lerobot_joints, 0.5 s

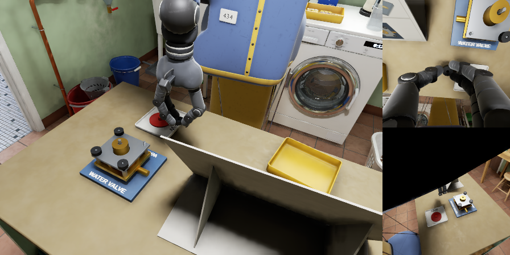R joints 127 25 -115 123 -65 23 -79, 606 -47 122, 0 0 -100, -9 -100 0, 13, tips 0 -18 176, 15 15 177, -15 20 178. Torso joints 581. Camera 1090 161 552, -71 -25 -66, -36 93 3
{"j1.pos": 126.9, "j2.pos": 24.9, "j3.pos": -115.5, "j4.pos": 123.0, "j5.pos": -65.0, "j6.pos": 23.2, "j7.pos": -79.3, "grip.pos": 8, "thumb_x.pos": 0.0, "thumb_y.pos": -17.9, "thumb_z.pos": 176.3, "index_x.pos": 15.2, "index_y.pos": 15.2, "index_z.pos": 177.2, "middle_x.pos": -15.2, "middle_y.pos": 19.5, "middle_z.pos": 178.4, "t1.pos": 580.5}

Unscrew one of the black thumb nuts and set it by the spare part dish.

{"j1.pos": 119.2, "j2.pos": 24.1, "j3.pos": -114.4, "j4.pos": 124.6, "j5.pos": -65.5, "j6.pos": 15.6, "j7.pos": -26.4, "grip.pos": 0, "thumb_x.pos": 0.0, "thumb_y.pos": -7.5, "thumb_z.pos": 172.2, "index_x.pos": 15.2, "index_y.pos": 10.5, "index_z.pos": 175.6, "middle_x.pos": -15.2, "middle_y.pos": 6.9, "middle_z.pos": 173.7, "t1.pos": 580.3}
